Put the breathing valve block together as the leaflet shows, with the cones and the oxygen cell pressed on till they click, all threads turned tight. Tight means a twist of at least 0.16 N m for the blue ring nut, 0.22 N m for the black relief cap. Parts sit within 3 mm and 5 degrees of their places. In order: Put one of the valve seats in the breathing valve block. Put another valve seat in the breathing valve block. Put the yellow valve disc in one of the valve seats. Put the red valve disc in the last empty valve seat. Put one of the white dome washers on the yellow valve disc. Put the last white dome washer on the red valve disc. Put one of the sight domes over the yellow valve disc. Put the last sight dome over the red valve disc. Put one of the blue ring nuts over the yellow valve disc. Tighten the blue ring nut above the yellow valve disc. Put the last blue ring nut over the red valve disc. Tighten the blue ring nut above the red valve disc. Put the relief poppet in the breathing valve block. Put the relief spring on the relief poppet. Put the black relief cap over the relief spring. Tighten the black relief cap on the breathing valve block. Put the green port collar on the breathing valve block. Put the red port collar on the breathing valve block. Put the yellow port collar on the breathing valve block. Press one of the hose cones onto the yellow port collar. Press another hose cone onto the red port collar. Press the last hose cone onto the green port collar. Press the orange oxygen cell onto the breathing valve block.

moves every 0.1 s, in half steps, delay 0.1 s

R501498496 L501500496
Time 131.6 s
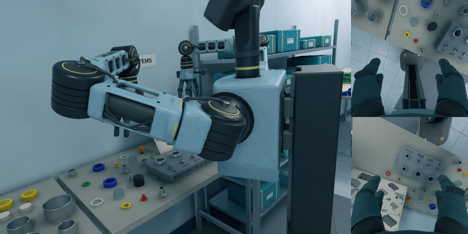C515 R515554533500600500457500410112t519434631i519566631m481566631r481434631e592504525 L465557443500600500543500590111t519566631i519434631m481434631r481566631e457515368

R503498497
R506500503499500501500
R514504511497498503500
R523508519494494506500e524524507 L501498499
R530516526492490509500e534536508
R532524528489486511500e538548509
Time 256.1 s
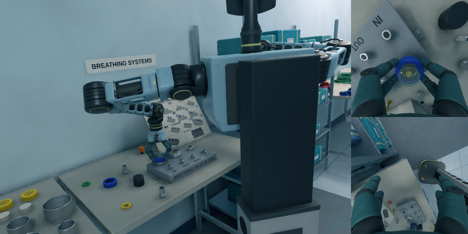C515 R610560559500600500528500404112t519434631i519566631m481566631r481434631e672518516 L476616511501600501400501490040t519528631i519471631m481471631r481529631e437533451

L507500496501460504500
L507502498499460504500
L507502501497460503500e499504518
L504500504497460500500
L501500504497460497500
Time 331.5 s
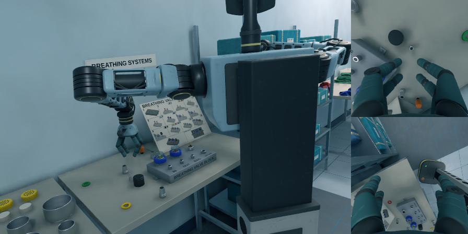C515 R610560559500600500528500404112t519434631i519566631m481566631r481434631e672517516 L445606501500600500401500511029t519522631i519477631m481478631r481522631e440520431

L497540494501480501500
hold
hold
hold
L501500499500500500500
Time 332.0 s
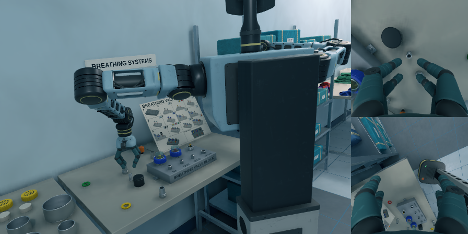C515 R610560559500600500528500404112t519434631i519566631m481566631r481434631e672517516 L443616499500600500400500493029t519522631i519477631m481478631r481522631e439521434

hold
L501506501
L503514503
L503528503
L503540500
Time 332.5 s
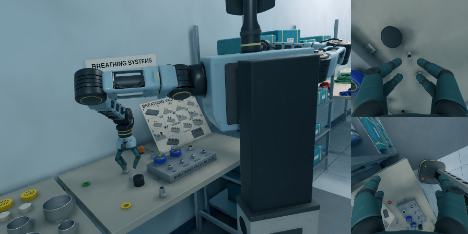C515 R610560559500600500528500404112t519434631i519566631m481566631r481434631e672517516 L443618500500600500400500493029t519522631i519477631m481478631r481522631e439522435

L501546499
L501542499
L501530499
L501516496
L503506497
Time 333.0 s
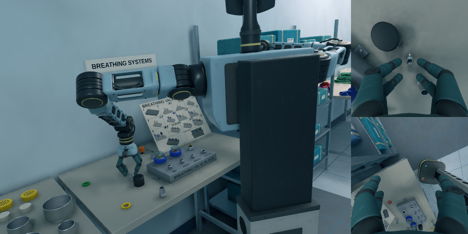C515 R610560559500600500528500404112t519434631i519566631m481566631r481434631e672517516 L443626500500600499400500493029t519522631i519477631m481478631r481522631e438525439

hold
Lt500495500i500506500m500504500r500495500
hold
Lt500495500m500504500
Lt500495500i500506500m500504500r500495500
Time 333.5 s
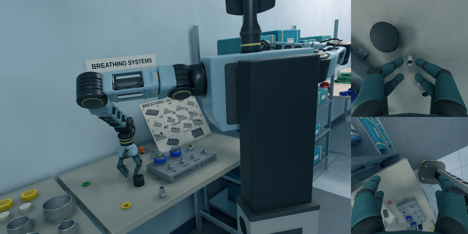C515 R610560559500600500528500404112t519434631i519566631m481566631r481434631e672517516 L443626500500600500400500493019t519518631i519482631m481481631r481518631e438525439

Lt500495500i500506500m500504500r500495500
Lt500495500i500506500m500504500r500495500
Lt500497500i500503500m500504500r500495500
Lt500501500i500500499m500504500r500495500
Lm500504500r500495500
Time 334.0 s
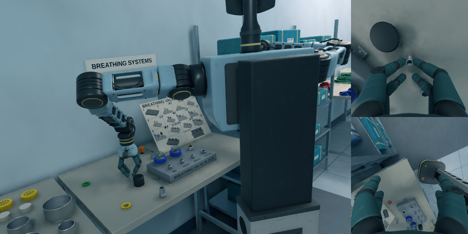C515 R610560559500600500528500404112t519434631i519566631m481566631r481434631e672517516 L443626500500600500400500493012t519514632i519485632m481486631r481512631e438525439

Lm500504500r500495500
Lm500504500r500495500
Lm500504500r500495500
Lt500499500m500499500r500498500
Lt500495498i500506498m500504498r500496497
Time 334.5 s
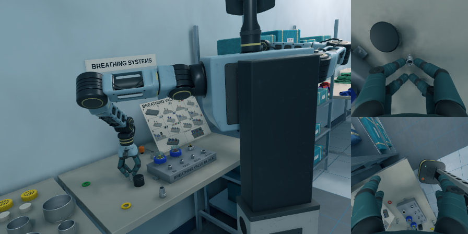C515 R610560559500600500528500404112t519434631i519566631m481566631r481434631e672517516 L443626500500600500400500493014t519516631i519485631m481491631r481506631e438525439

Lt500494498i500508498m500506498r500495497
Lm500506498
hold
hold
hold
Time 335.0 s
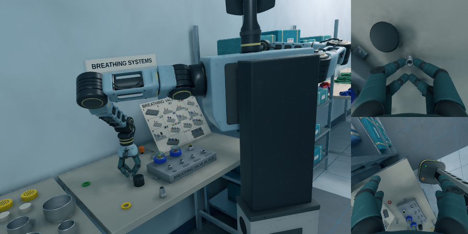C515 R610560559500600500528500404112t519434631i519566631m481566631r481434631e672517516 L443626500500600500400500493011t519514631i519486631m481492630r481505630e438525439

hold
L501482499
L503462500500502500500
L511428505500508500500
L521404512500514500500
L543394525500520500500
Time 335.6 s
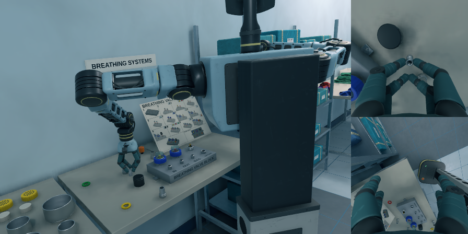C515 R610560559500600500528500404112t519434631i519566631m481566631r481434631e672517516 L444617501500600500400500497011t519514631i519486631m481492630r481505630e439522436

L561400537500524500500
L579416548500528500500
L591434558499530499500
L599452565499532499500
L604464568500532500500
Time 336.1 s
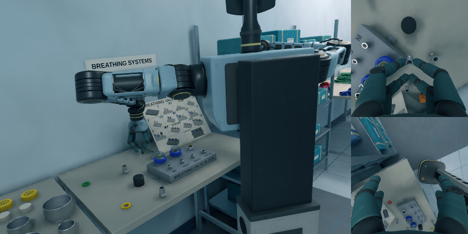C515 R610560559500600500528500404112t519434631i519566631m481566631r481434631e672517516 L460600511500600499401500516011t519514631i519486631m481492630r481505630e438524441

L607474568500534500500
L609482569500534500500
L610488568501536499500e513544619
L609494569501534499500
L609494569501534499500
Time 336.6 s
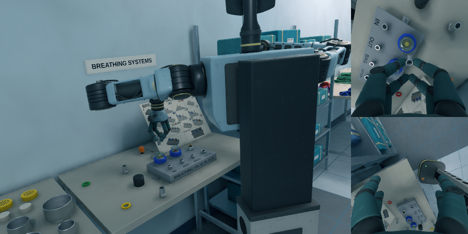C515 R610560559500600500528500404112t519434631i519566631m481566631r481434631e672518516 L482596526499600499408500540011t519514631i519486631m481492630r481505630e439534464

L609498569500532500500
L610500568501532499500
L609508566501528499500
L606516566501526499500
L600526563501522499500
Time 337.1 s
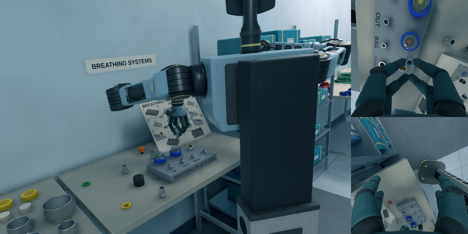C515 R610560559500600500528500404112t519434631i519566631m481566631r481434631e672518516 L505597541499600499419500559011t519514631i519486631m481492630r481505630e450541488

L576534548501516499500
L547536529503512500500
L520526511
hold
L500504497501500499500
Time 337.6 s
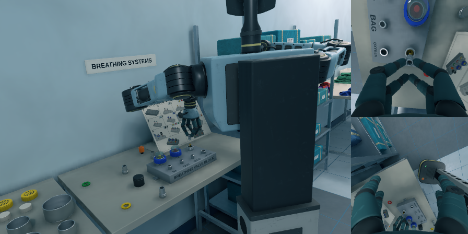C515 R610560559500600500528500404112t519434631i519566631m481566631r481434631e672518516 L516603547499600500425500566011t519514631i519486631m481492630r481505630e458545497

Lt500497499i500508497
hold
hold
L499508499
L497518497
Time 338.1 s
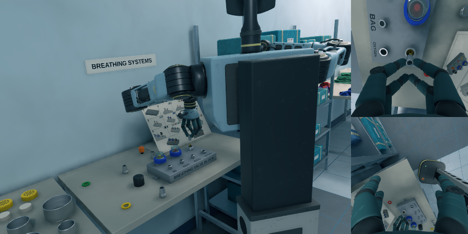C515 R610560559500600500528500404112t519434631i519566631m481566631r481434631e672518516 L516603547500600500425500566011t519514631i519487631m481492630r481505630e458545497

L497528497
L497530497
L499530499
L499528499
L499530499
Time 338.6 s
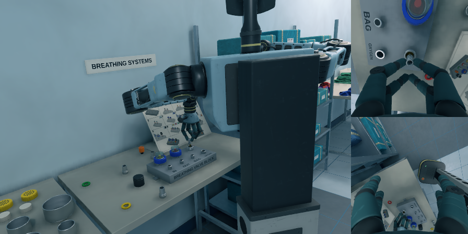C515 R610560559500600500528500404112t519434631i519566631m481566631r481434631e672518516 L515610547500600499425500566011t519514631i519487631m481492630r481505630e459548496

L500528497
L500524497
L500518497
hold
hold
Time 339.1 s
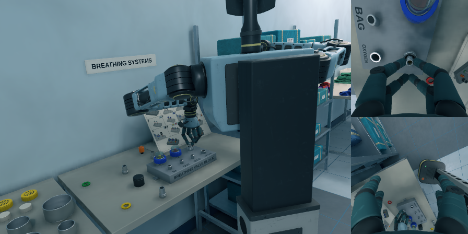C515 R610560559500600500528500404112t519434631i519566631m481566631r481434631e672518516 L515615547500600500425500566011t519514631i519487631m481492630r481505630e459549496

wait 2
Lt500498499i500504498m500502499r500498499
Lt500501500i500500501m500501500r500501500
Lt500502500i500498500m500498500r500502500
Lt500504500i500496500m500495500r500504500
Lt500506500i500494499m500491500r500511500
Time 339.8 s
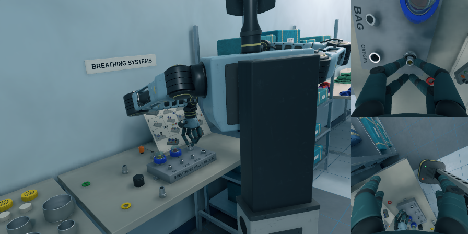C515 R610560559500600500528500404112t519434631i519566631m481566631r481434631e672518516 L515615547500600500425500566014t519516631i519485631m481491631r481507630e459549496

Lt500504500i500495500m500491501r500511501
Lt500501500i500497500r500509501
Lr500505500
L500490497m500498500r500503500
L499472496
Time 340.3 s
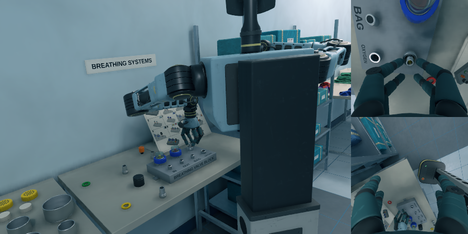C515 R610560559500600500528500404112t519434631i519566631m481566631r481434631e672518516 L515615547500600500425500566023t519520631i519481631m481482631r481518631e459549496

L481456479500496500500t500511500i500488500m500487500r500513500
L453450451500490500500t500513500i500486500m500486500r500514500
L425452422500484500500
L409458404500480500500
L402464397500476500500r500503500
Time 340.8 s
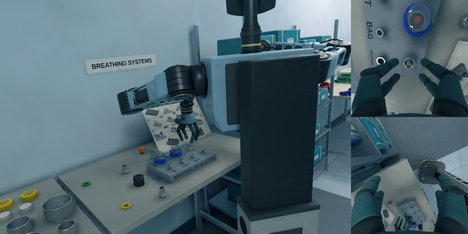C515 R610560559500600500528500404112t519434631i519566631m481566631r481434631e672518516 L508606540500600500421500561047t519532631i519468631m481469631r481531631e449544485

L401468395497474500500
L401470395497470500500m500499500
L402472397497468500500
L402474394499468501500
L402476394499468501500
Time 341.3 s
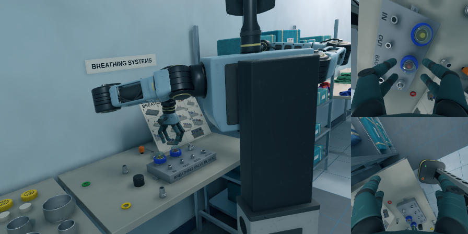C515 R610560559500600500528500404112t519434631i519566631m481566631r481434631e672518516 L487600518500600500410500544049t519533631i519467631m481467631r481533631e437533457

L401480393499468501500
L401490393497468500500e525426354
L402504394497468500500
L405524400500470500500
L415552409499472501500
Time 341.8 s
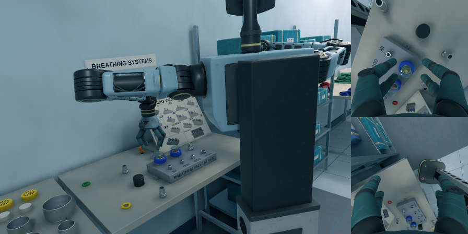C515 R610560559500600500528500404112t519434631i519566631m481566631r481434631e672517516 L466597497500600500403500522049t519533631i519467631m481467631r481533631e442517426

L430582426499476501500
L451592447499480501500
L473582468499486501500
L488554483
L497526492
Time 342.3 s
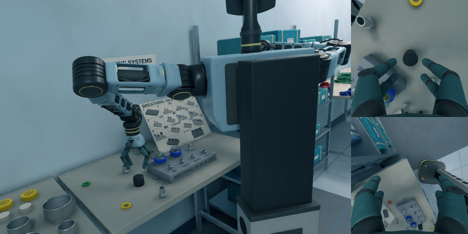C515 R610560559500600500528500404112t519434631i519566631m481566631r481434631e672517516 L454613485500600499400500507049t519533631i519467631m481467631r481533631e444514423

L501508496
hold
hold
hold
hold
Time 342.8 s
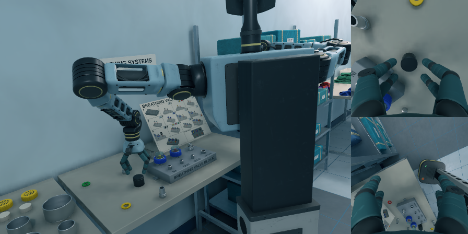C515 R610560559500600500528500404112t519434631i519566631m481566631r481434631e672517516 L453616484499600499400499506049t519533631i519467631m481467631r481533631e443515424

hold
hold
L503498500
hold
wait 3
L500510500
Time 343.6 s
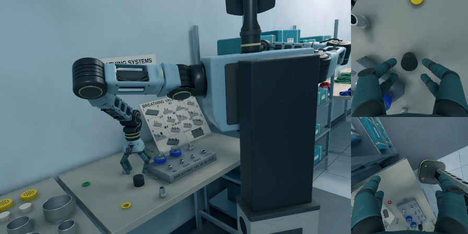C515 R610560559500600500528500404112t519434631i519566631m481566631r481434631e672517516 L454615484499600499400499507049t519533631i519467631m481467631r481533631e443515424

L501524501
L501538501
L501546501
L501546499
L501538499
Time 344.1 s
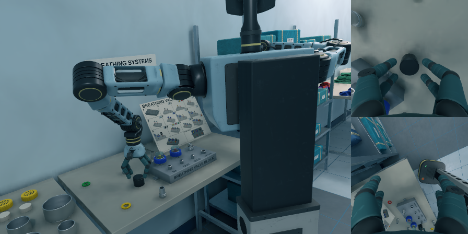C515 R610560559500600500528500404112t519434631i519566631m481566631r481434631e672517516 L454623485499600499400500507049t519533631i519467631m481467631r481533631e441518429

L501524496
hold
hold
Lt500495500i500505500m500505500r500495500
hold
Lt500495500i500505500m500505500r500495500
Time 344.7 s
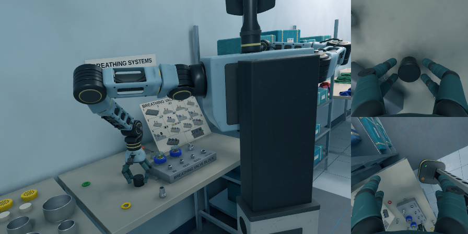C515 R610560559500600500528500404112t519434631i519566631m481566631r481434631e672517516 L454626485499600499400499507046t519531631i519468631m481469631r481531631e440519430

Lt500495500i500505500m500505500r500495500
Lt500495500i500505500m500505500r500495500
L501500499t500495500i500505500m500506500r500495500
Lt500495500i500505500m500506500r500495500
Lt500495500i500505500m500506500r500495500
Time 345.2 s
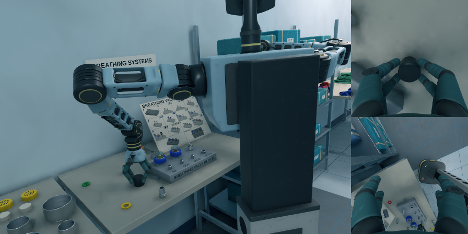C515 R610560559500600500528500404112t519434631i519566631m481566631r481434631e672517516 L454626485499600499400499507031t519523631i519475631m481476631r481524631e440519430

Lt499500500i500505500m500501500r500498500
Lt500501500i500502500r500501500
Lt500494498i500508497m500511496r500491497
Lt500487496i500516494m500519493r500482494
Lt500483494i500522491m500525490r500475490
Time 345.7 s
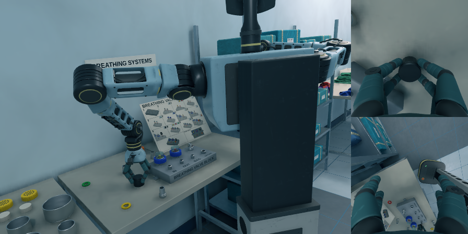C515 R610560559500600500528500404112t519434631i519566631m481566631r481434631e672517516 L454626485499600499400499507026t519521631i519479631m481478631r481522631e440519430

Lr500477491
hold
hold
L503480500e504496487
L504458501e509488473
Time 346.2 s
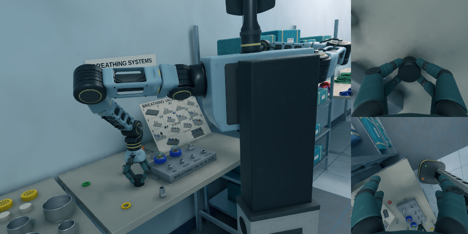C515 R610560559500600500528500404112t519434631i519566631m481566631r481434631e672517516 L454626485499600499400499507023t519519630i519480630m481479631r481520630e440519430

L511422508e516482463
L523398519
L540388539
L559396557
L575416572
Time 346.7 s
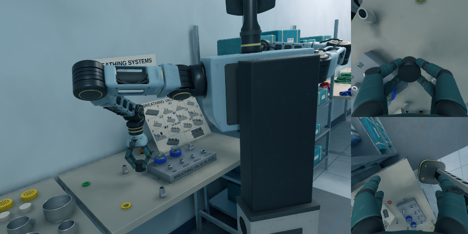C515 R610560559500600500528500404112t519434631i519566631m481566631r481434631e672518516 L459607490499600500400499506023t519519630i519480630m481479631r481520630e443517425

L585434585
L592452592
L595464595501500499500
L599476596
L600484595
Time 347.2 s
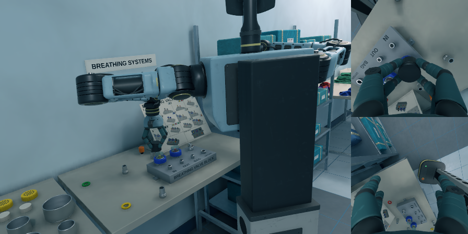C515 R610560559500600500528500404112t519434631i519566631m481566631r481434631e672518516 L478596509499600499400499506023t519519630i519480630m481479631r481520630e437527447

L601488597
L601492597e529550648
L601496597e545540646
L599502596e556532638
L598512595
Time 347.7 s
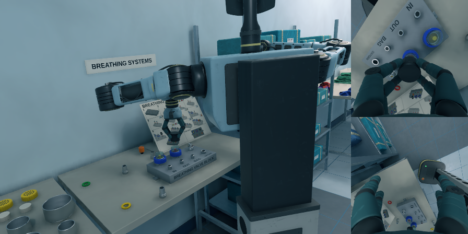C515 R610560559500600500528500404112t519434631i519566631m481566631r481434631e672517516 L499595530499600499400500506023t519519630i519480630m481479631r481520630e443538478

L592524589
L572534567
L546536542
L520526517
L504514504
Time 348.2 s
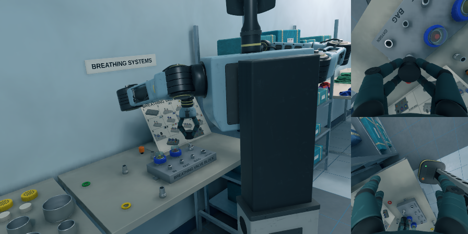C515 R610560559500600500528500404112t519434631i519566631m481566631r481434631e672517516 L513601543499600499400499506023t519519630i519480630m481479631r481520630e455543494

L499504499
hold
hold
hold
hold
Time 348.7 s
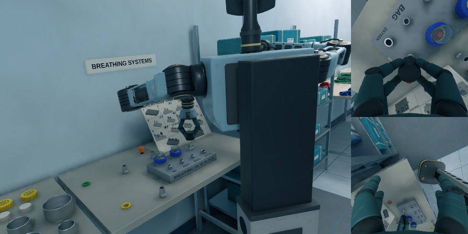C515 R610560559500600500528500404112t519434631i519566631m481566631r481434631e672517516 L513602544500600500400500506023t519519630i519480630m481479631r481520630e455544494

hold
L499500496
hold
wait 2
L497510500
L496522499
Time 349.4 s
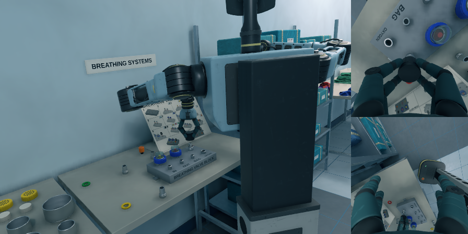C515 R610560559500600500528500404112t519434631i519566631m481566631r481434631e672517516 L513602544500600500400500506023t519519630i519480630m481479631r481520630e455544494

L496532499
L497536497
L499536499
L499534499
L500528497
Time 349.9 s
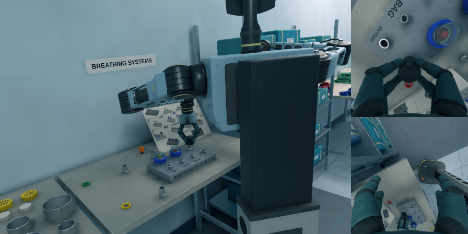C515 R610560559500600500528500404112t519434631i519566631m481566631r481434631e672517516 L512610544500600499400500507023t519519630i519480630m481479631r481520630e455547493

L500522497
L500516497
L500512497
hold
hold
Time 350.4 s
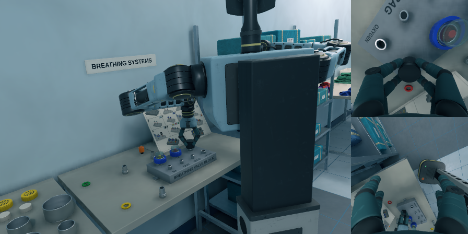C515 R610560559500600500528500404112t519434631i519566631m481566631r481434631e672517516 L512613544500600500400500507022t519518630i519480630m481479631r481520630e456548493

hold
L499500499500546500500
L499500499500592500500t499488496i501521491m501523491r501478491
L499500499500628500500
L500500500500640500500
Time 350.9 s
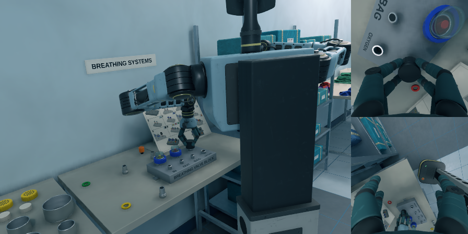C515 R610560559500600500528500404112t519434631i519566631m481566631r481434631e672517516 L512613544500600500411500545022t519518630i519480630m481479631r481520630e456547493

L500500500500642500500e502482510
L500500500500644500500
L500500500500642500500
L503500500500642500500
L503500500500642500500
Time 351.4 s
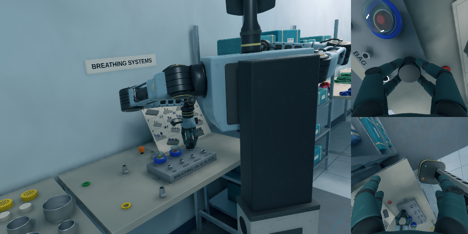C515 R610560559500600500528500404112t519434631i519566631m481566631r481434631e672517516 L512613544500600500492500600022t519518630i519480630m481479631r481520630e456544495

L503500500500644500500
L503500500500644500500
L504500499500644500500
L504500499500644500500e503484508
L504500499499644499500
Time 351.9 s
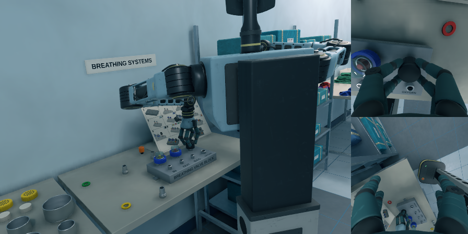C515 R610560559500600500528500404112t519434631i519566631m481566631r481434631e672517516 L512614544499600500582500557022t519518630i519480630m481479631r481520630e456541496

L504500496499644499500
L504500496500642500500
L504500496500642500500
L504500496500642500500i501521491m501523491r501478491
L503500494499644499500i501521491m501523491r501478491
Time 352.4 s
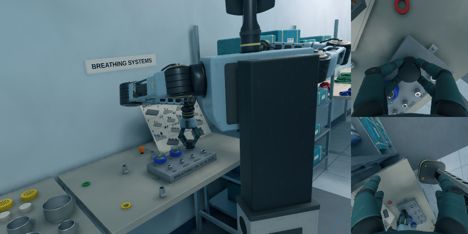C515 R610560559500600500528500404112t519434631i519566631m481566631r481434631e672517516 L512614544499600500591501459021t519518630i519480630m481479631r481520630e456539497

L503500494499644499500i501521491m501523491r501478491
L503500494499644499500i501521491m501523491r501478491e502484507
L503500494500644500500i501521491m501523491r501478491
L500498494500644500500i501521491m501523491r501478491
L500498494500644500500i501521491m501523491r501478491
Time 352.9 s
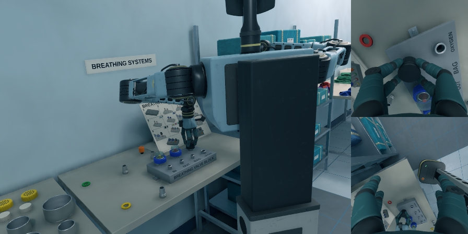C515 R610560559500600500528500404112t519434631i519566631m481566631r481434631e672518516 L512614544500600500510500401021t519518630i519480630m481479631r481520630e456536497

L500500494499644501500i501521491m501523491r501478491
L499500496499636501500i501521491m502523491r501478491
L499498496499596501500i502521491m502523491r502478491
L499498496500552500500i502521491m502523491r502478491
Li502521491m502523491r502478491
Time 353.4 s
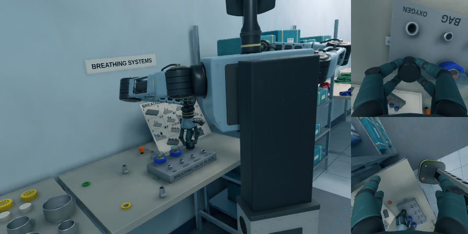C515 R610560559500600500528500404112t519434631i519566631m481566631r481434631e672518516 L512614544499600500434500425021t519518630i519480630m481479631r481520630e456535498

Li502521491m502523491r502478491
Li502521491m502523491r502478491
Li502521491m502523491r502478491
Lt499494498i501511496m501512496r501489496
Lt500501500i500499500m500501500r500500499
Lt500502500i500498500m500498500r500502500
Lt500504500i500496500m500496500r500504500
L500500497t500507500i500495500m500495499r500506500
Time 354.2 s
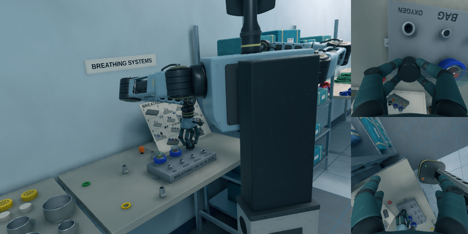C515 R610560559500600500528500404112t519434631i519566631m481566631r481434631e672518516 L512614544500600500432500426026t520520630i519478630m481476631r481522630e456535497

Lt499508501i500494501m500495500r500507501
Lt499505501m500496500r500504501
Li500498500m500498500
L501498499500474500500m500501500
L500498500500428500500m500501500
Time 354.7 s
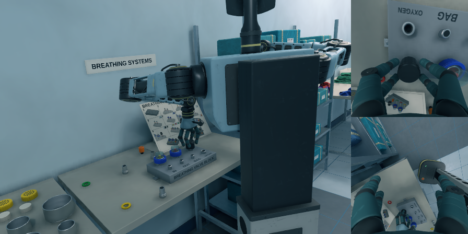C515 R610560559500600500528500404112t519434631i519566631m481566631r481434631e672518516 L512614544500600500433500426039t519528631i519472631m481471631r481528631e456535498

L500498500500382500500
L500500500500358500500e503508500
L500500500500350500500
L500500497501348501500
L500498497501346501500
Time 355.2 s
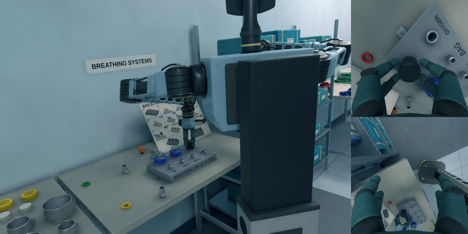C515 R610560559500600500528500404112t519434631i519566631m481566631r481434631e672517516 L512614544500600499512499401039t519528631i519472631m481472631r481528631e456537497

L500500497501346501500
L499498499503348500500e500510497
L499500499503348500500
L500498497503348500500
L500498497500348500500
